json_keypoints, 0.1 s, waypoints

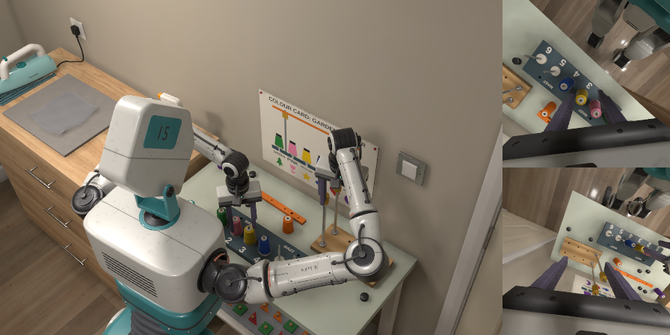R 442 -310 327, 8 1 -100, -14 99 0, 90. L 362 -21 139, -3 -4 -100, -67 74 -1, 58. Base. Camera -547 -761 1554, 57 43 -70, 56 -83 -6
{"right": {"points": [431.8, -311.9, 446.9, 449.1, -364.5, 327.1, 434.1, -255.7, 327.5]}, "left": {"points": [365.5, -17.1, 258.4, 336.2, 7.2, 138.2, 388.5, -50.1, 138.9]}, "base": [0.0, 0.0, 0.000]}

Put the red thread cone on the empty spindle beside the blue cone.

{"right": {"points": [431.8, -311.4, 447.7, 449.2, -364.2, 328.0, 434.2, -255.4, 328.3]}, "left": {"points": [355.1, 32.9, 249.3, 321.1, 54.1, 129.7, 373.4, -3.2, 129.9]}, "base": [-0.4, 0.0, 0.000]}
